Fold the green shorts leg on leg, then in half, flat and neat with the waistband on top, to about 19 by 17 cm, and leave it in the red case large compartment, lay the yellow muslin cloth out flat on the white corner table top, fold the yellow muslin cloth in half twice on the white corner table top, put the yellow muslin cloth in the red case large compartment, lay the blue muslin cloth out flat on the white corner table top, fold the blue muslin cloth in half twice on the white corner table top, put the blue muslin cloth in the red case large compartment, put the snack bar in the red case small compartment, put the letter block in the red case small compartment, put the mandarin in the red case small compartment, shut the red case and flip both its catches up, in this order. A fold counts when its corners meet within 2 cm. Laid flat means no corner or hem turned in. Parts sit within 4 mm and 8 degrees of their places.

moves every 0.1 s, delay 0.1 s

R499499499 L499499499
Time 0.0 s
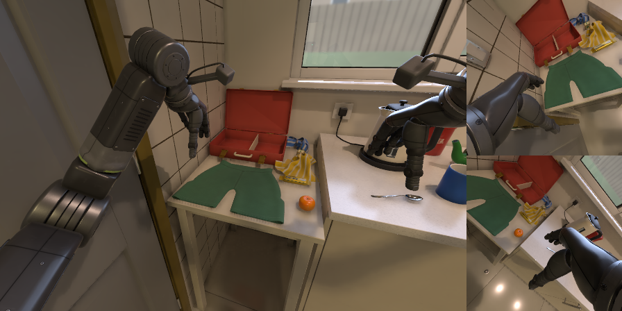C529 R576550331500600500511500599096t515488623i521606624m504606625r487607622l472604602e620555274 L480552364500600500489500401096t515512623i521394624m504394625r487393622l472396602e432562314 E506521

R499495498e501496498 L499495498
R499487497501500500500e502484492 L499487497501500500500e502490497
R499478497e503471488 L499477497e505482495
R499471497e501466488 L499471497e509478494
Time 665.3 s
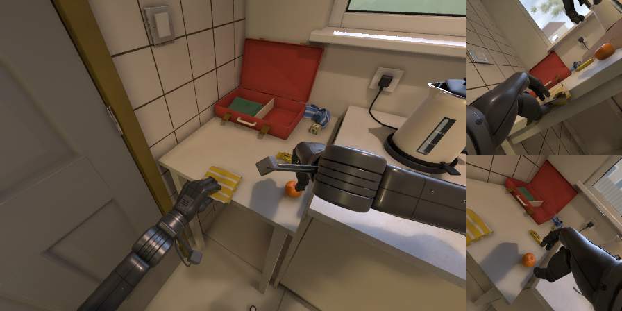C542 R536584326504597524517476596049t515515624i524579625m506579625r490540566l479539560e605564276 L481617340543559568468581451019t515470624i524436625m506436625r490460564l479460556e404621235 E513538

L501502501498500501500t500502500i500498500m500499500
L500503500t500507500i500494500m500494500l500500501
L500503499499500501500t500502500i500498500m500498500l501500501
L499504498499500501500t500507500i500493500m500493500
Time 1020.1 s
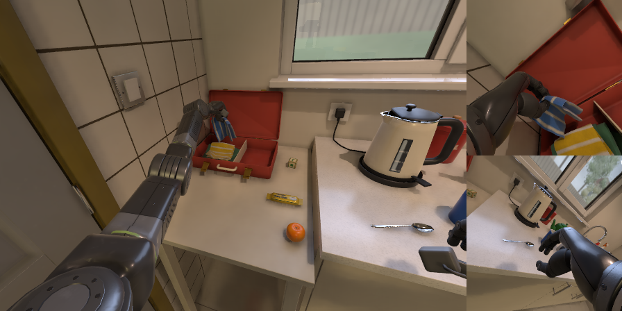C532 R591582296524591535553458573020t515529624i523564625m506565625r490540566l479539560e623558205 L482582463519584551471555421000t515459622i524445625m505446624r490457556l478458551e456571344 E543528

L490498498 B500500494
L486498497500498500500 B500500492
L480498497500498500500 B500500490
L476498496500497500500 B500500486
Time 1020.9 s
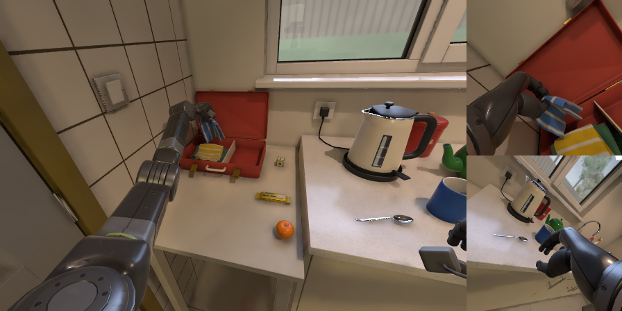C532 R593582294525591534555458572020t515529624i523564625m506565625r490540566l479539560e622558203 L467582462516584552476554420000t515459622i524445625m505446624r490457556l478458551e448576343 E543528

L461498493500495500500 B500500478
L460499492500495500500 B500500477
L459499491500495500500 B500500477
L459498490500495500500 B500500477
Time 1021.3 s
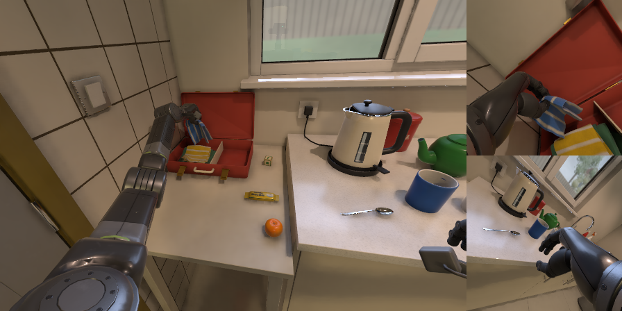C531 R593580295526591533556458571020t515529624i523564625m506565625r490540566l479539560e620556203 L456580464514584553479554419000t515459622i524445625m505446624r490457556l478458551e441576345 E543528

L460497489500495501500 B500500477
L461498489500495500500 B500500477
L464498489500496500500 B500500479
L466498490500496500500 B500500480
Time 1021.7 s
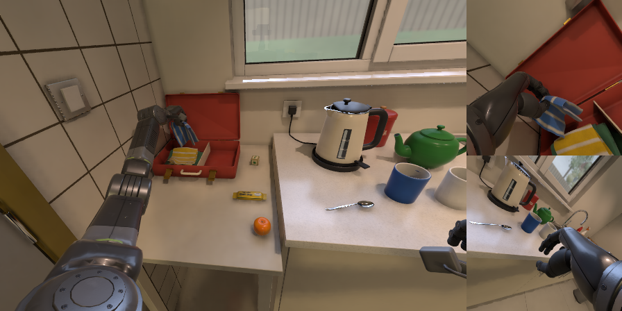C533 R591584294525591534554458573020t515529624i523564625m506565625r490540566l479539560e621560202 L435584456509584554487554417000t515459622i524445625m505446624r490457556l478458551e429582336 E543528

L469498490500496500500 B500500482
L473499490500497500500 B500500484
L476498491500497500500 B500500486
L481498492500497500500 B500500488
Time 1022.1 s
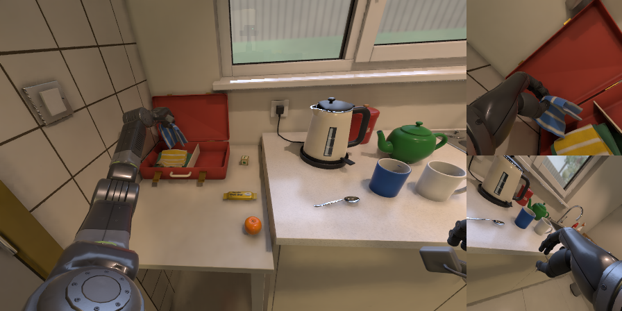C533 R591584295525591534554458573020t515529624i523564625m506565625r490540566l479539560e621560203 L422584452506584554491554417000t515459622i524445625m505446624r490457556l478458551e422582333 E543528

L485498493 B500500491
L490498495 B500500494
L495498497
hold
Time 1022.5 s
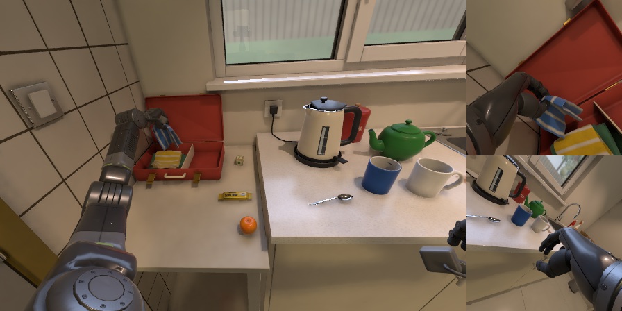C532 R595581296525591534554458573020t515529624i523564625m506565625r490540566l479539560e625557205 L421581453505584554492554417000t515459622i524445625m505446624r490457556l478458551e423580334 E543528

L500499498
hold
hold
hold
hold
